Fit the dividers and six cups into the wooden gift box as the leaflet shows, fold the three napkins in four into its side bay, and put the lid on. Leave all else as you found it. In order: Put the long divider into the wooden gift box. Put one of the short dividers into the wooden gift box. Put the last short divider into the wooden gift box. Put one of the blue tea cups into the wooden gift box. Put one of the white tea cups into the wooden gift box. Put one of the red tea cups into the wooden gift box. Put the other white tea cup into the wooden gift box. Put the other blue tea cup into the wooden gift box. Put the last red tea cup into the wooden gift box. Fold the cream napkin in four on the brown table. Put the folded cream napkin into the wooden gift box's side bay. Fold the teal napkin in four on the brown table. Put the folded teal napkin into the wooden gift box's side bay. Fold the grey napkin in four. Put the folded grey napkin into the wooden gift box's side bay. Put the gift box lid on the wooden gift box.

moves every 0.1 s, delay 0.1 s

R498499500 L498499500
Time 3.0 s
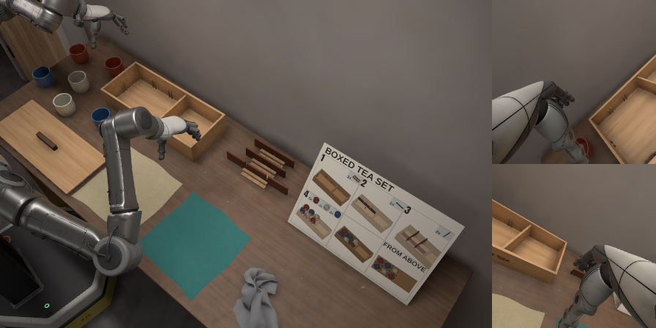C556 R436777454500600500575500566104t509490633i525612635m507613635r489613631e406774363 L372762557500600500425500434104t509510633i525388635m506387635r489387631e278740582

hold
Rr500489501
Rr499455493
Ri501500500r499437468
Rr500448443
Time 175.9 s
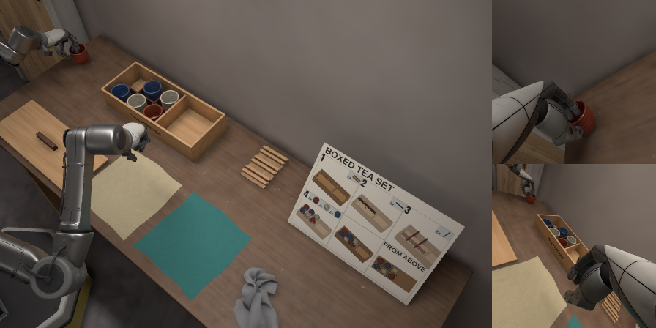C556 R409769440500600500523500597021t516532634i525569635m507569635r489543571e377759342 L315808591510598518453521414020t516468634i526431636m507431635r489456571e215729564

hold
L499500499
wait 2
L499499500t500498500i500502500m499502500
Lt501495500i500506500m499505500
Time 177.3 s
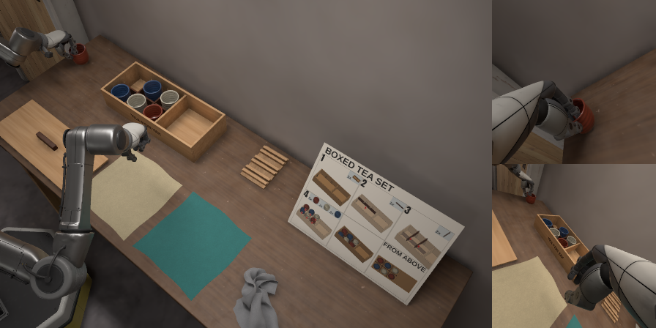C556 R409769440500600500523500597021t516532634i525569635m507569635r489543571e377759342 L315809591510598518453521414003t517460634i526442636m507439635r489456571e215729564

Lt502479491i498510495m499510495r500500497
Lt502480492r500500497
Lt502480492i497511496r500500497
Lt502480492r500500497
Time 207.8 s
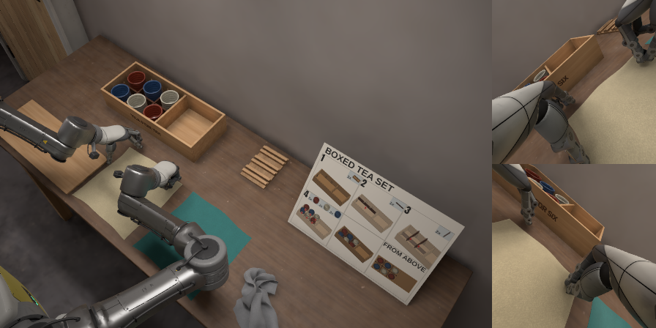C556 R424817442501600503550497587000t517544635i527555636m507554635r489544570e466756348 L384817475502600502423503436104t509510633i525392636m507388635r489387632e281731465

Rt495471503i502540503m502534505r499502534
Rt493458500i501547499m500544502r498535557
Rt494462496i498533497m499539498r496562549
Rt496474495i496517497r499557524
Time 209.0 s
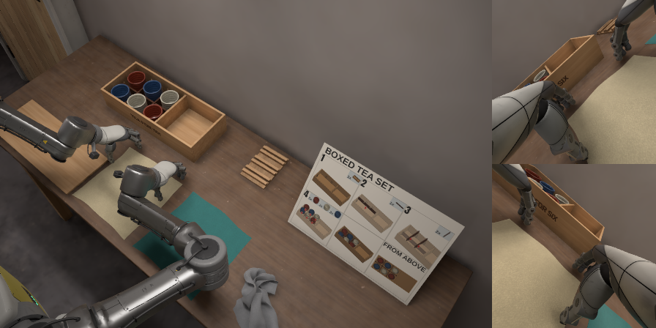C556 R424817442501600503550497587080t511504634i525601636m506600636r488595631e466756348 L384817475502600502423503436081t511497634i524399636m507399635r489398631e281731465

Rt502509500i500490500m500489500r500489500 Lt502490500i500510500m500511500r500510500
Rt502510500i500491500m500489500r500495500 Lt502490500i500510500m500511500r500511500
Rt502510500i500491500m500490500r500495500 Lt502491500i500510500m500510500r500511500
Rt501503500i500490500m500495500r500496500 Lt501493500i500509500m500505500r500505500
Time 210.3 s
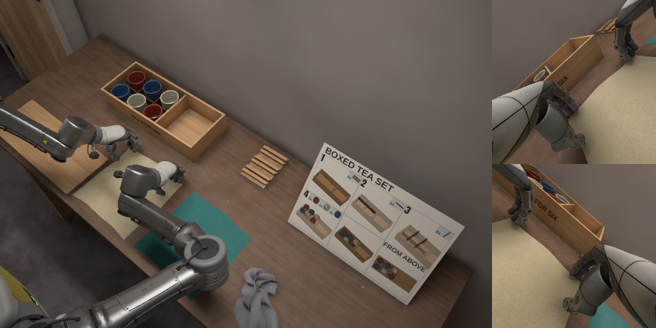C556 R424818442501600503550497587046t514520634i525582635m506582636r488583631e466756348 L384817475502600502423503436046t513480634i524418636m507418635r489418632e281732465

R500500498
hold
R500500499 L500500499
hold
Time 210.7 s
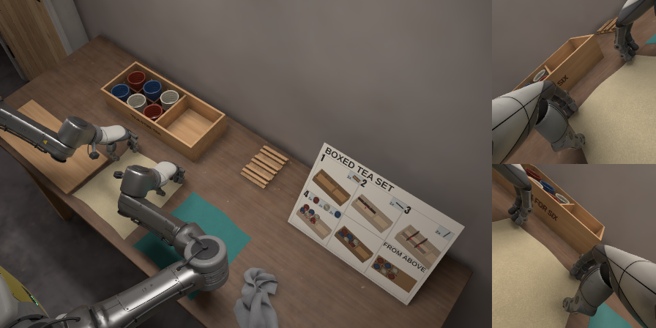C556 R424818442501600503550497587046t514520634i525582635m506582636r488583631e466756348 L384818475502600502423503436046t513480634i524418636m507418635r489418632e282732465

R500500499
L500499498
L500500498
hold
R500500499
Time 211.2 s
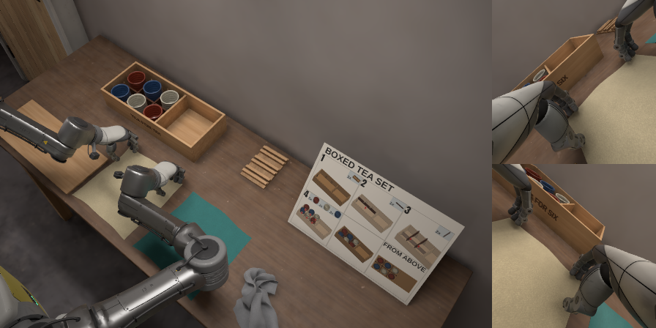C556 R424818442501600503550497587046t514520634i525582635m506582636r488583631e466757348 L384818475502600502423503436046t513480634i524418636m507418635r489418632e282732465

hold
L500500499
R500500498
hold
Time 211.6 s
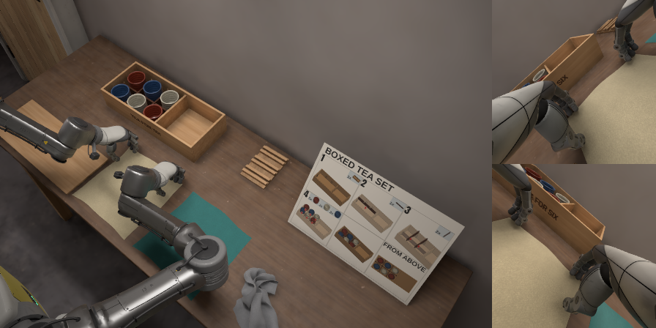C556 R424818442501600503550497587046t514520634i525582635m506582636r488583631e466757348 L384818475502600502423503436046t513480634i524418636m507418635r489418632e282732465

hold
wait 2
L500500499
hold
hold
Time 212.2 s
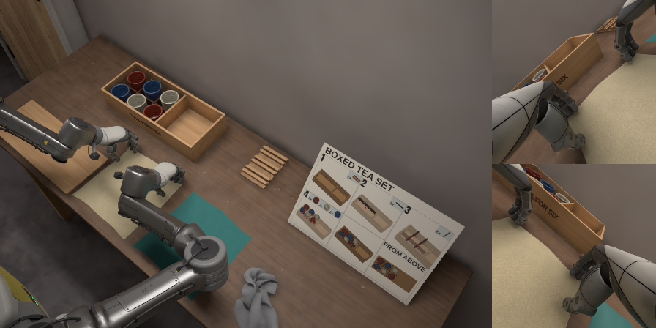C556 R424819442501600503550497587046t514520634i525582635m506582636r488583631e466757348 L384819475502600502423503436046t513480634i524418636m507418635r489418632e282732465

hold
R500501499 L500500498
R500502499 L500501498
R500503499 L500501499
R500502499 L500501499
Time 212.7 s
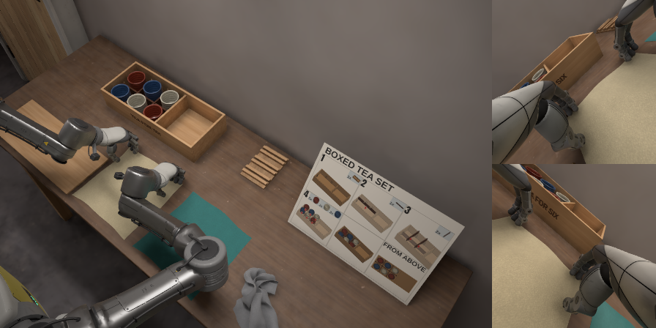C556 R424820442502600503550497587046t514520634i525582635m506582636r488583631e466758348 L384819475502600502423503436046t513480634i524418636m507418635r489418632e282733465

R500501499
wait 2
Rt500501500i500499500m500499500r500497500 Lt500498500i500502500r500502500
Rt500506499i500496499m500498499r500494500 Lt501491499i500505499m500502500
Rt500501500i500499500m500498500r500499500 Lt500497500i500503500m500503500r500503500
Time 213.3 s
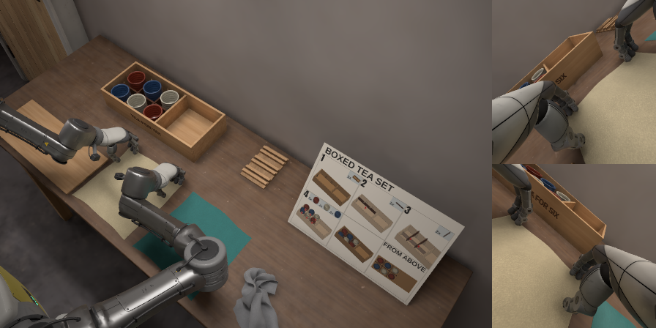C556 R424820442501600503550497587043t514521634i525580635m506581635r488580631e466758348 L384820475502600502423503436042t514478634i524420635m506419635r489419632e282733465

Rt500501500m500499500r500498500 Lt500497500i500503500m500502500
Rt500506500i500496500m500497500r500496500 Lt500502500i501500500m500502500
Rt500500501i500499500m500499500r501500500 Lm500501500
Rt499500500r500499500 Lt500501500i500501500m500499500r500502500
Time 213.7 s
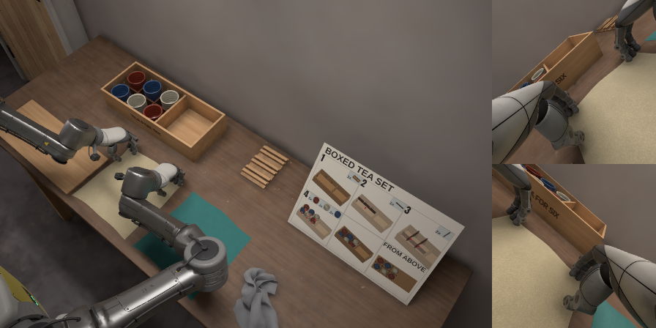C556 R424820442501600503550497587036t514525634i525578635m506578635r489576631e466758348 L384820475502600502423503436038t514476634i525422635m506421635r489421632e282733465

Rt500505499i500497500m500497500r500497500 Lt500495500i499503500m500501500
Rt500501500i500499500m500499500r500498500 Lt500499500i500501500
Rr500499500 Lt500499500i500501500m500501500r500502500
Rt500506499i500497499m500498499r500497500 Lt500493498i500505499m500503499
Rt500500501i500499500m500498500r500501500 Lt500499500i500501500m500501500
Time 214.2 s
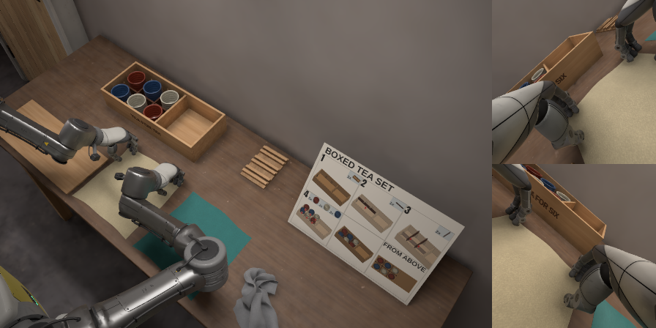C556 R424820442501600503550497587033t515527634i525576635m506577635r489574631e466758348 L384820475502600502423503436033t515473634i525425635m506423635r489424631e282733465

Rt500499500i500501500m501500500r500499500 Lt500499500i500501500m500504500r500502500
Rt500504499i500498500m500499500r500497500 Lt500499500i500501500m500501500
Rt500499500i500500501m500499500r500499500 Lt500501500i500501500
Rt500501500i500501500m499500500 Lt500499500
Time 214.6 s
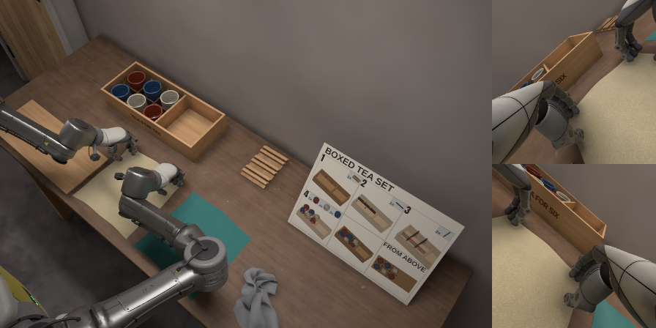C556 R424820442501600503550497587029t515530633i525575635m507575635r489572631e466758348 L384820475502600502423503436029t515471633i525427635m506425635r489426631e282733465

Rt500505500i500498500m500498500r500499500 Lt500495499i500503499m500502500r499502500
Rt500499500i500498500m500499500r500499500 Lt500499501i500501501m500502501
Rt500501500i500499500r500498500 Lt500499500i500501500m500500501r500501500
Rt500508498i500495499m500497499r500497500 Lt500492498i500505499m500502499
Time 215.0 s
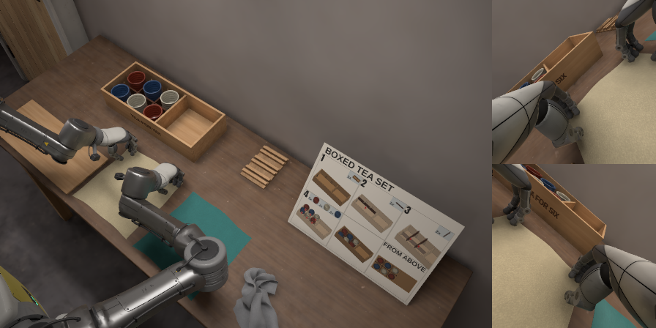C556 R424820442501600503550497587027t515530634i525574635m506574635r489572631e466758348 L384820475502600502423503436026t515470634i525428635m506426636r488427631e282733465

Rt500500501i500497500m500498500r500499500 Lt500500501i500501500m500503500r500502500
Rt499500500i500499500m500500501r500498500 Lt500499500i500501500m500501500
Rt500506499i500496499m500498500r500497500 Lt500495499i499503500m500503500r500501500
Rt500498500i500499500m500498500r500501500 Lt500501500i500499500m500501500
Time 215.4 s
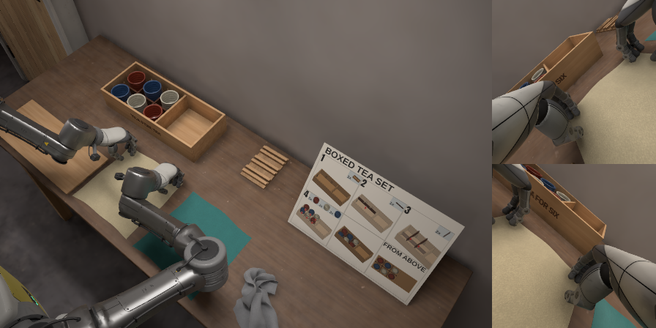C556 R424820442501600503550497587018t516536633i525569634m506571635r489568631e466758348 L384820475502600502423503436017t516464633i524433635m506429635r489429631e282733465

Rt500502500i500499500m500499500r500499500 Lt500497500i500501500m500502500r500501500
Rt499496501i500502501m500500501r500501500 Lt499504501i501499500
Rt499500500i500501500m500499500r500499500 Lt500499500i500502500
Rt500508498i499495499m500497499r500501500 Lt499503501i500499501m500501500r500501500
Rt500499500i500499500m500499500r499500500
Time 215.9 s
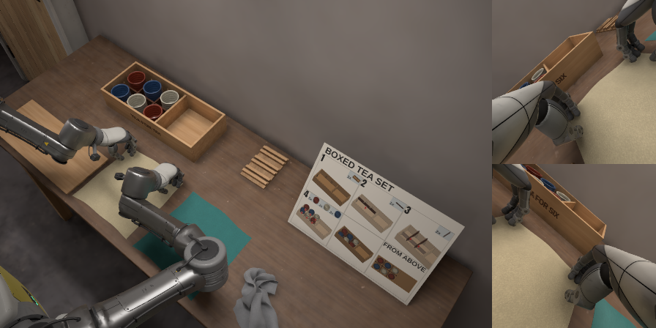C556 R424820442501600503550497587018t516536633i525569635m506569635r489569631e466758348 L384820475502600502423503436018t516466634i525432635m506431635r489430631e282733465

Rt500505499i500497500m500498500r500496500 Li500499500
Rt499494502i501502501m500500501r500501500
R500500498t499496501r500501500
R500501498m500501500 L500500499
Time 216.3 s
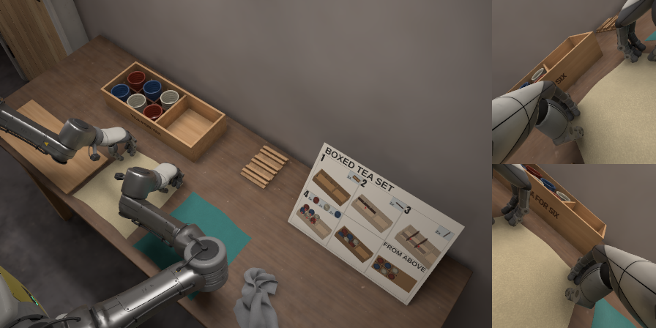C556 R424820442502600503550497587018t516535634i525569635m506569636r489569631e466758348 L384820475502600502423503436020t515468634i525431635m506431635r489431631e282733465

hold
R500501499t499497501 L501500499
Rt500499501i500498500m500498500r500499500 Lt500498500i500501500m500501500r500502500
Rt500503499i499497499m500498499r500495500 Lt500496499r500504500
Rt500500501i500498500m500499500r500498500 Lt501490497i500504499m500502499r500505500
